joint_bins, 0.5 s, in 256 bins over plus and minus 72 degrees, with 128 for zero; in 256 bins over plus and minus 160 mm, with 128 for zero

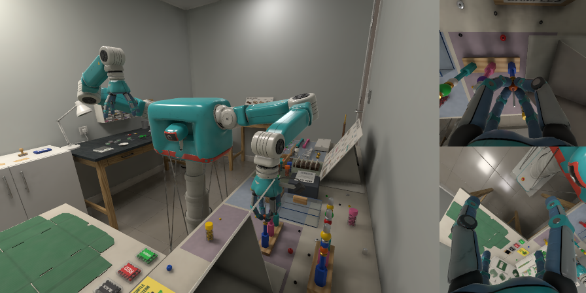R joints 107 36 -50 96 115 -114 2, 349 -60 398, 0 0 -100, 0 100 0, 126, tips 0 -73 123, 72 0 123, 0 72 123, -72 0 123. L joints 7 101 -16 103 -82 74 58, 356 562 120, 5 1 -100, 69 72 4, 11, tips 0 12 123, 12 0 123, 0 -12 123, -13 0 123. Torso joints 423. Base. Camera 858 739 496, -80 -52 -29, -53 85 -5

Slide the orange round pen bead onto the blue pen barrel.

128 128 128 128 128 128 128 255 128 128 128 128 128 128 128 128 128 128 128 128 128 126 127 128 126 127 128 0 128 128 128 128 128 128 128 128 128 128 128 128 128 128 128 128
